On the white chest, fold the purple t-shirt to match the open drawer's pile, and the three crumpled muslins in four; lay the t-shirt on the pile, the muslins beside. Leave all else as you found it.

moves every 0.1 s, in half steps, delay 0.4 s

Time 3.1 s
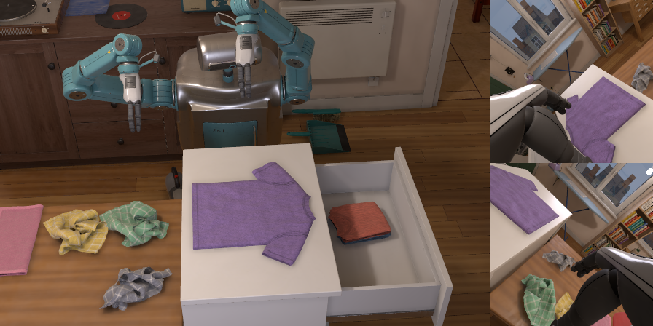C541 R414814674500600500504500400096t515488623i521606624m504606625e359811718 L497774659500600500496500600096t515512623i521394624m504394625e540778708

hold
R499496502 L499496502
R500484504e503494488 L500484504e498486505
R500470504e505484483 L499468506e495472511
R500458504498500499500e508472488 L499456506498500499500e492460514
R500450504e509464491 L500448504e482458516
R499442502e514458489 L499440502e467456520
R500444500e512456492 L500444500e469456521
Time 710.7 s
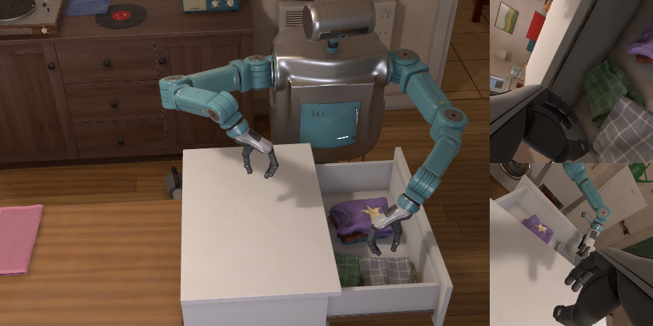C541 R507818612496598483597500477035t515522624i521572626m504572625e445793676 L596858573506594466599497511030t515475625i521430625m504431625e650811651

L467500501499500508500
L479500502
L491500500499500502500
hold
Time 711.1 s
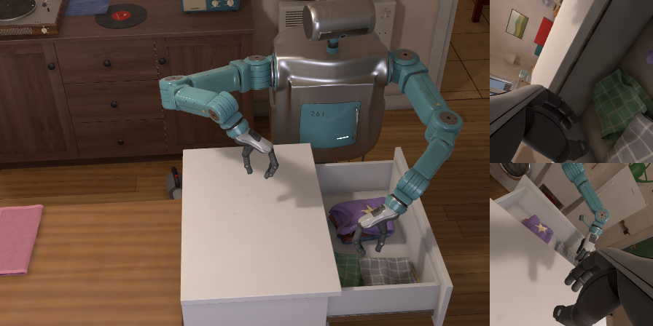C541 R507818612496598483597500477035t515522624i521572626m504572625e445793676 L584858573499594466599505511030t515475625i521430625m504431625e646812650

hold
L500500500504496502500
L500500500509490504500
L499500502515482507500
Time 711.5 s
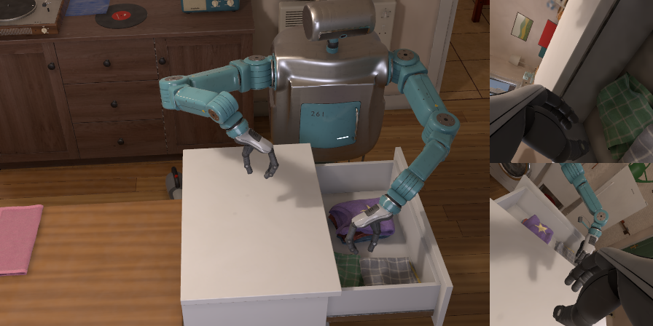C541 R507818612496598483597500477035t515522624i521572626m504572625e445793676 L580858573496594465599508511030t515475625i521430625m504431625e644813650

L497500501520476509500
L497500503522474510500
L497500503522474510500
L497502503521474507500
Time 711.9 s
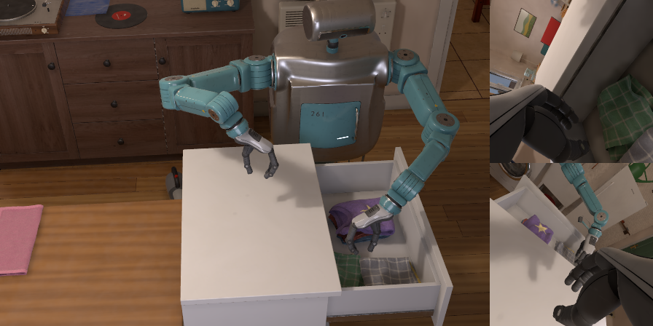C541 R507818612496598483597500477035t515522624i521572626m504572625e445793676 L580858573496595468599509514030t515475625i521430625m504431625e644813649

L496502505521474507500
L494502504522474510500
L494502504522474510500e496492498
L494504504522474510500
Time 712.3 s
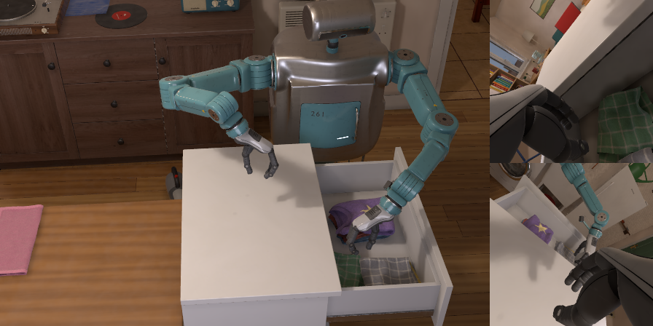C541 R507818612496598483597500477035t515522624i521572626m504572625e445793676 L579858575494598483593512536030t515475625i521430625m504431625e643813649

L496504505519474511500
L495506506518474514500
L494508508517474516500
L490512509514476517500
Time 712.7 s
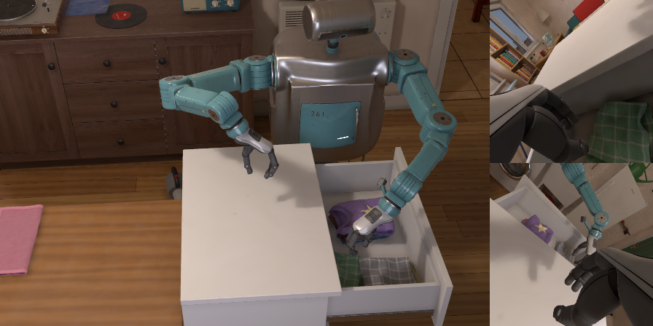C541 R507818612496598483597500477035t515522624i521572626m504572625e445793676 L578859576490599496584511552030t515475625i521430625m504431625e642812649

L487514510513476519500
L487516510513474519500
L484518511515474520500
L483520510515474520500
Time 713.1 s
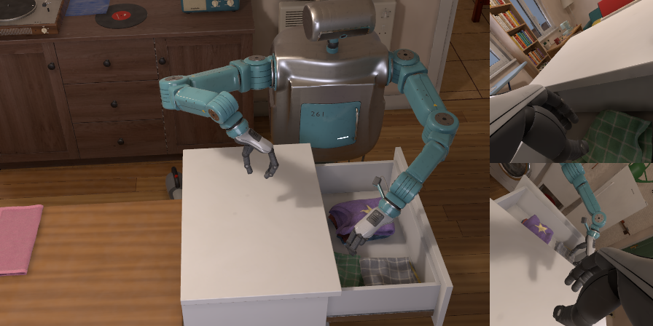C541 R507818612496598483597500477035t515522624i521572626m504572625e445793676 L576860578478597508570510571030t515475625i521430625m504431625e644813649

L481522509513474519500e509506504
L478524510513476519500
L479524508514476517500
L479528508511482514500
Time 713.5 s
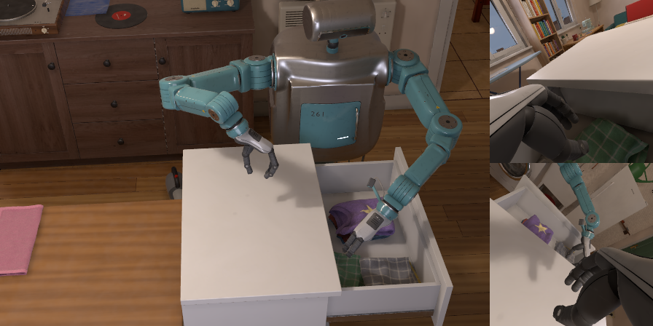C541 R507818612496598483597500477035t515522624i521572626m504572625e445793676 L572864580463592512554511583030t515475625i521430625m504431625e647816651

L475526506507488510500
L471532507
L470532504
L473528501
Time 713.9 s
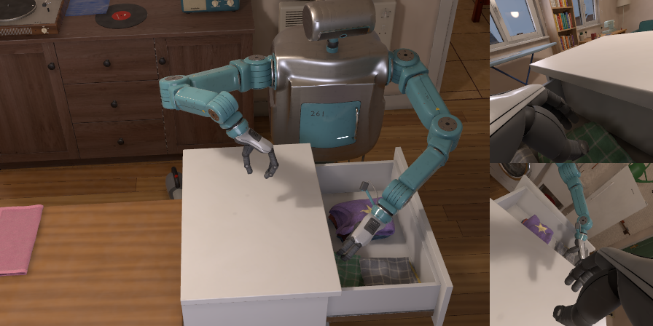C541 R507818612496598483597500477035t515522624i521572626m504572625e445793676 L567868582449585513537508592030t515475625i521430625m504431625e648818651

L480522500
L491512500
L497504501
hold
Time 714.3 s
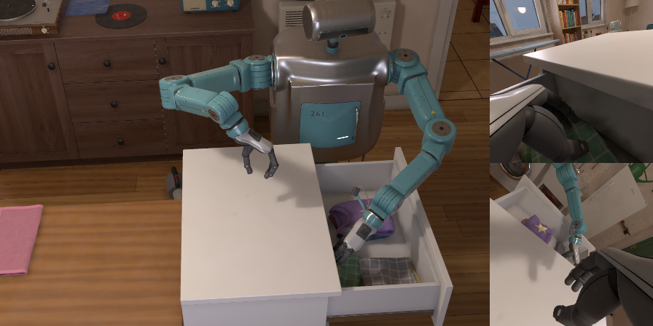C541 R507818612496598483597500477035t515522624i521572626m504572625e445793676 L561875583446583513534507594030t515475625i521430625m504431625e645821651

hold
L500504500
L498510499
L497516501
L497518501
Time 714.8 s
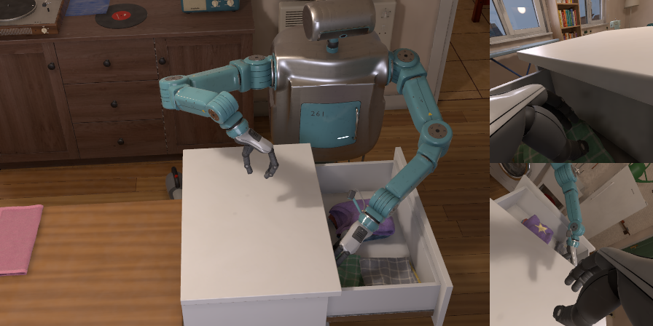C541 R507818612496598483597500477035t515522624i521572626m504572625e445793676 L559877583447584513534507594030t515475625i521430625m504431625e642823651

L498520499
L498520499
L497520501
L497520501
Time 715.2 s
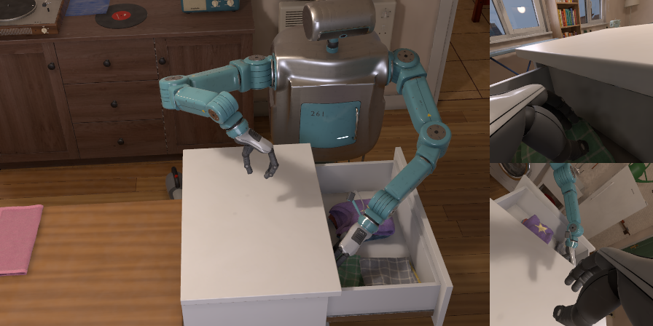C541 R507818612496598483597500477035t515522624i521572626m504572625e445793676 L559879583447584513534507594030t515475625i521430625m504431625e641824651

L497520501
L497520501
L498516499
L498512499
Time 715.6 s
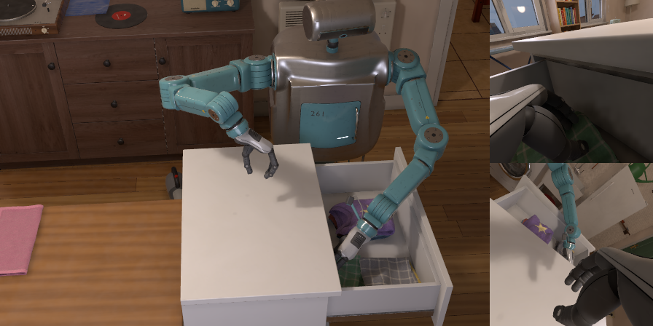C541 R507818612496598483597500477035t515522624i521572626m504572625e445793676 L559883583447584513534507594030t515475625i521430625m504431625e640827652

hold
hold
hold
L500490500
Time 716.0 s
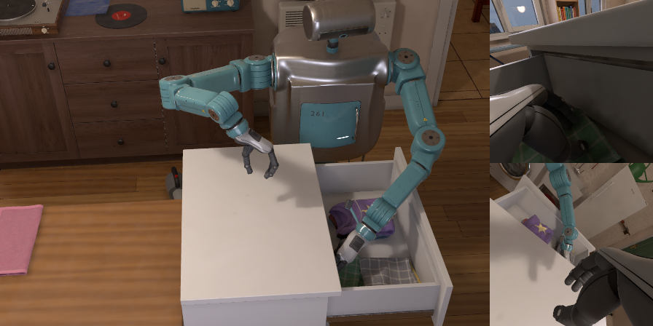C541 R507818612496598483597500477035t515522624i521572626m504572625e445793676 L558887583447584513534507594030t515475625i521430625m504431625e638830653

L502478501
L504464500
L507456499e519464491
L512454497e523464493
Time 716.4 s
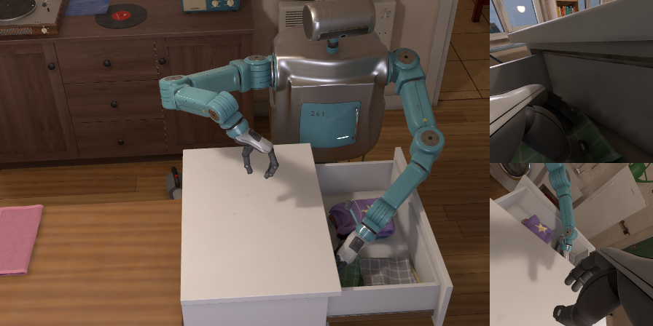C541 R507818612496598483597500477035t515522624i521572626m504572625e445793676 L558888583447584513534507594030t515475625i521430625m504431625e637830653

L517454497
L525458498
L530458496
L532462497497504497500
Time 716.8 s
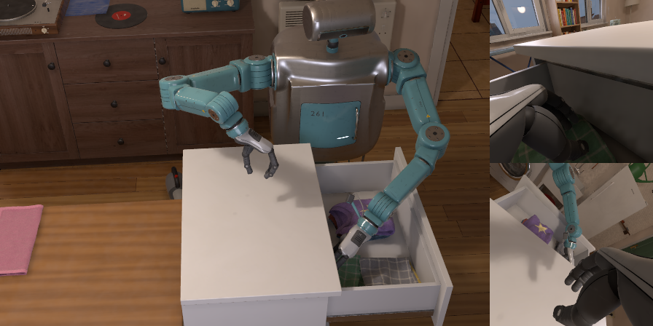C541 R507818612496598483597500477035t515522624i521572626m504572625e445793676 L559880583447584513534507594030t515475625i521430625m504431625e640826652

L531464494495510491500
L527468493493518486500
L528470491490524483500
L526470490487528481500
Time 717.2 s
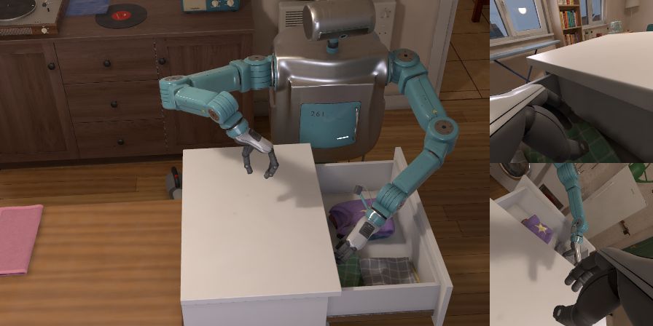C541 R507818612496598483597500477035t515522624i521572626m504572625e445793676 L564872583447584513534507594030t515475625i521430625m504431625e646820651

L526472490487528479500
L521480492490522483500
L514486493492516488500
L508494497
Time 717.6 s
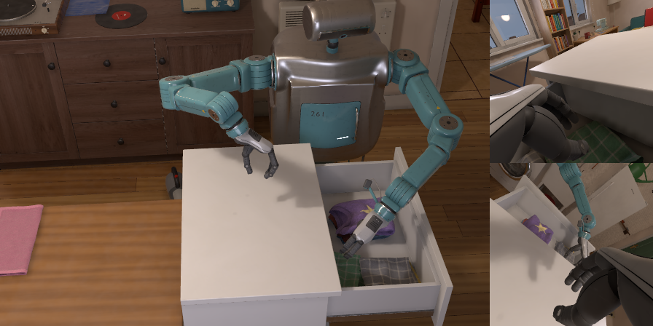C541 R507818612496598483597500477035t515522624i521572626m504572625e445793676 L571864581458590514548509588030t515475625i521430625m504431625e649817651

L503498497499504497500
hold
L500500500500500500500
hold
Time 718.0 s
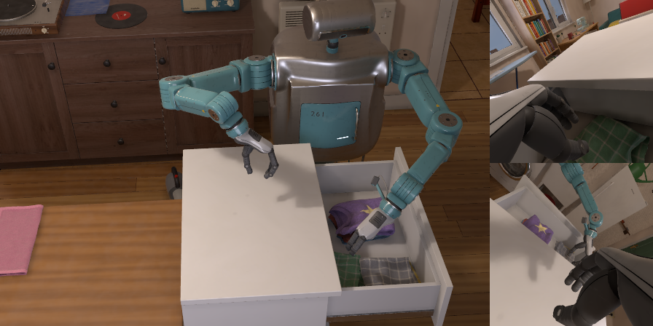C541 R507818612496598483597500477035t515522624i521572626m504572625e445793676 L576861579470595513561509579030t515475625i521430625m504431625e647814650

hold
R499500502500502500500t500494500i500505500m500506500 L504490502499500497500t500505500i500496500m500495500
R498498504501504498500t500489500i500511500m500511500 L512478503498500495500t500511500i500490500m500490500
R498494505501508498500t500484500i500516500m500516500 L519462506495502491500t500515500i500485500m500485500
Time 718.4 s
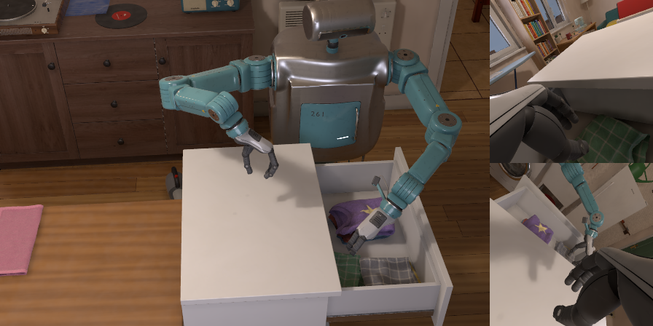C541 R507818612496598483597500477035t515522624i521572626m504572625e445793676 L576861579470595513561509578030t515475625i521430625m504431625e646814650

R497494507501510498500t500482500i500517500m500517500 L524454511496502489500t500518500i500483500m500483500e524458504
R495494506502510496500t500482500i500517500m500518500 L527450512497502488500t500518500i500482500m500482500
R495494506500510496500t501483500i500513500m500518500 L528450515497502488500t500517500i500483500m500482500
R497494507500510496500t500487498i500509499 L528454515497502488500t500516498i500485498m500484499
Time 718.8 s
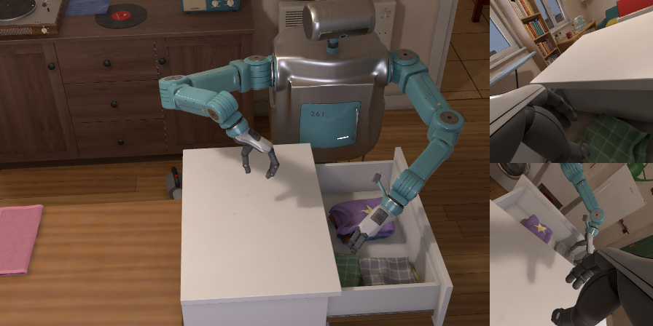C541 R507818612497599483597499475050t515515624i521579626m504579626e445793677 L578858579473596512562508578043t515482625i521424626m504424625e648812650

R497494507501510498500i500507498 L529454517497504488500i500491498
R495494506501508498500 L530454520498504490500m500495500
R495494506501508498500t500499500 L530456522500502491500
R496494509499508497500 L531458525500502491500
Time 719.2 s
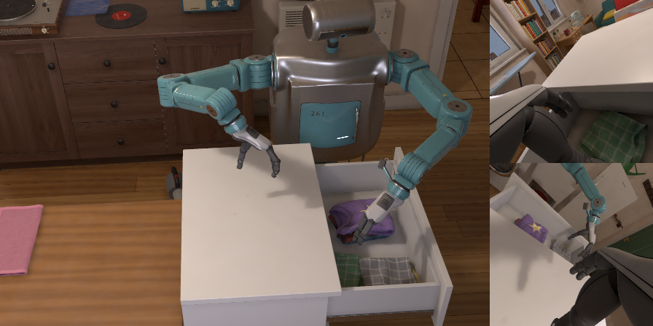C541 R506817614498599484595497468095t515492624i521601626m504602626e443793679 L584847582482598509563505577089t515504625i521400626m504401626e653804651

R496494509499508497500 L532458527500504491500
R497494507501508498500 L531458529500504491500e527466518
R498496505501508498500 L530460531500504491500
R495496506501508498500 L532462532498502490500
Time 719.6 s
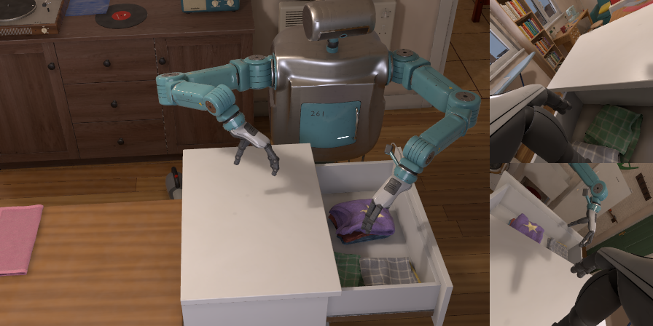C541 R505815615498599485592496462096t515487623i521603625m504606626e442793681 L590838586489599508565501576096t515512623i521397625m504394625e659797654

R495496506499508497500 L534466533498502490500
R497496507499506497500 L534468533500504491500
R497496507501506498500 L533470534500504491500
R497496507501508498500 L533470534500504491500
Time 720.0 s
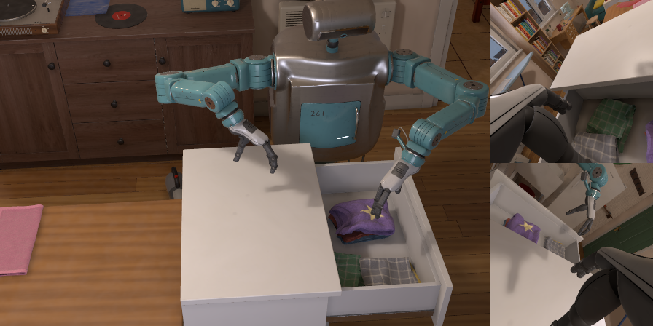C541 R505814617499599485590494457096t515488623i521603625m504606626e441793684 L597830592496600507567498574096t515512623i521397625m504394626e664791658

R497496507501508498500 L535470535499504493500
R495496506499508497500 L534474537498504495500
R495496506499508497500 L533476539499502493500
R497496507501508498500 L535476540499502493500
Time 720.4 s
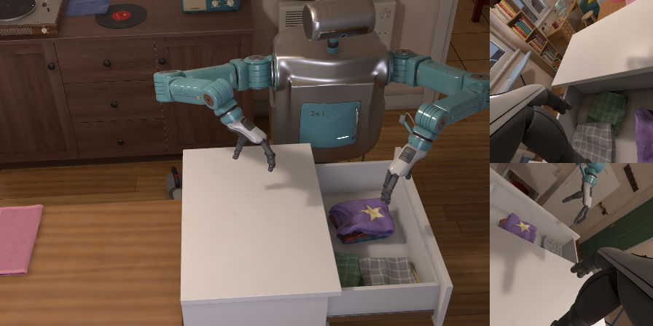C541 R504813618500599485588493452096t515488623i521603625m504606626e440794686 L605823600502600505568495573096t515512623i521397625m504394626e671787662

R497496507501506498500 L535476540499504493500
R495498506501506498500 L536478542499504493500e528488535
R495498506499508497500 L534480541497504492500e528486536
R497498507 L528484535
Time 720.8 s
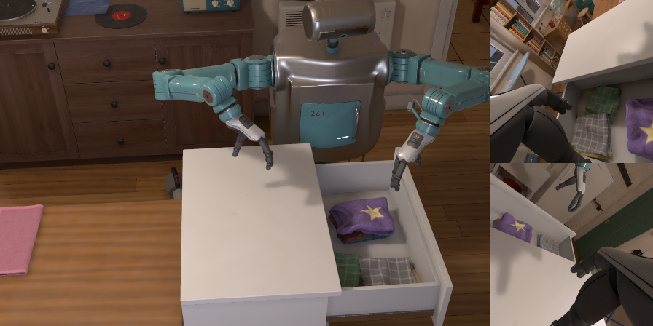C541 R503813620500599484584491447096t515488623i521603625m504606626e439794688 L612817607507600504570492571096t515512623i521397625m504394626e677785668

R498498505500504500500 L522490525499502497500
L512496512
L505500504501500498500
hold
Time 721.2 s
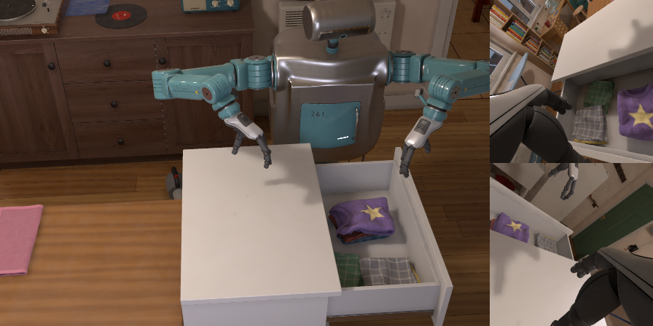C541 R502812621501599484582490443096t515488623i521603625m504606626e438795690 L619813615512599501571490570096t515512623i521397625m504394626e683782675

hold
hold
hold
hold
